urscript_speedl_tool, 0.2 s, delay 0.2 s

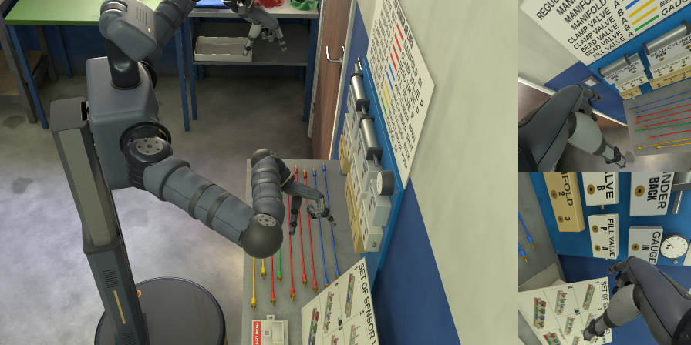R 162 1074 930, 19 71 -68, 97 0 26, 72, tips 15 -12 123, 15 105 124, 6 44 74, -10 40 67, -22 39 60. L 30 786 1363, 0 100 0, -96 0 -26, 72, tips 15 12 123, 15 -105 124, 6 -44 75, -10 -40 66, -22 -39 60. Base. Camera 2197, 1 68 73, 100 -1 0

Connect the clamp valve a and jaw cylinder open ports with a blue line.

speedl(in_tool([0.000, 0.002, -0.004, 0.00, 0.00, 0.00]), a=5) # right
rq_move(64) # right
set_thumb([0.000, 0.000, 0.000]) # right
set_index([0.000, 0.000, 0.000]) # right
set_middle([0.000, 0.000, 0.000]) # right
set_ring([0.000, 0.000, 0.000]) # right
set_little([0.000, 0.000, 0.000]) # right
speedl(in_tool([0.000, 0.000, 0.000, 0.00, 0.00, 0.00]), a=5) # left
rq_move(64) # left
set_thumb([0.000, 0.000, 0.000]) # left
set_index([0.000, 0.000, 0.000]) # left
set_middle([0.000, 0.000, 0.000]) # left
set_ring([0.000, 0.000, 0.000]) # left
set_little([0.000, 0.000, 0.000]) # left
set_base([0.000, 0.000, -0.22])
